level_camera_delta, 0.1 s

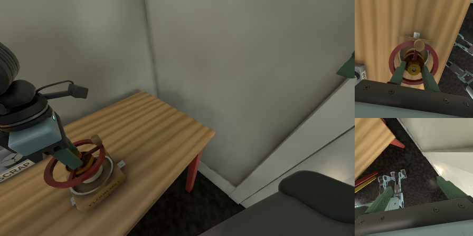R 319 66 202, 0 100 0, 93 0 35, 110. L -248 256 144, 0 100 -1, 69 -1 -72, 40. Base. Camera 410, 0 68 73, 100 0 0

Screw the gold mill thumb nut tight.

R500500500 L500499500500440500500
